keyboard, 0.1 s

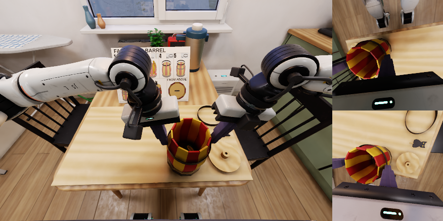R 154 365 200, -21 98 0, 98 21 3, 0. L -6 366 194, 20 98 1, -98 20 -3, 0. Base. Head 0 49. Camera 539, 0 75 66, 100 0 0

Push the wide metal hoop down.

R> d10 r6 w1 L> a5 r10
